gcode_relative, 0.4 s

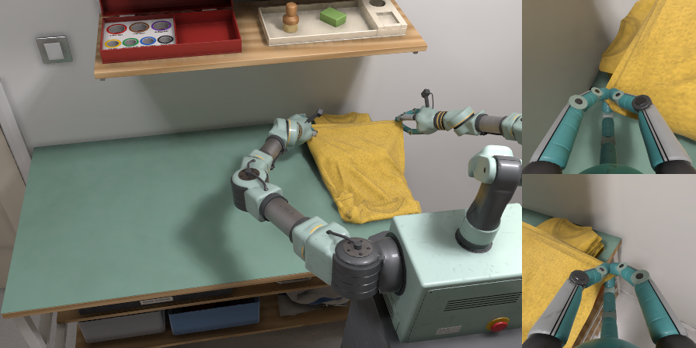R 778 -174 865, 71 50 -49, 21 -82 -54, 0, tips 0 -4 148, 5 4 148, -10 7 148. L 772 148 870, 70 -47 -54, -61 -78 -12, 0, tips 0 7 148, 6 -2 147, -8 -7 148. Base. Camera -551 503 1993, 70 -11 -70, -14 -99 1

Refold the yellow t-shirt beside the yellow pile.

T1 G91 G1 X15.6 Y7.9 Z-1.1 A-3.0 B-1.9 C0.8 S38.8
T2 G91 G1 X17.6 Y9.1 Z-2.4 A-1.0 B-0.5 C1.4 S38.7
